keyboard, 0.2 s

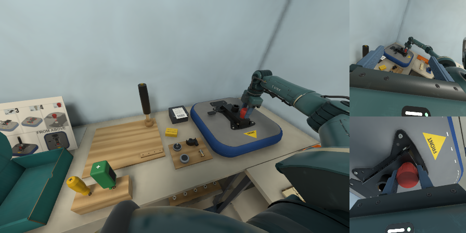R 401 405 530, 0 100 -1, -7 -1 -100, 44. L -316 -10 166, 82 7 57, 57 -15 -80, 110. Base. Head -21 39. Camera 571, 0 63 78, 100 0 0

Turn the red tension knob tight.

R> e6 x7
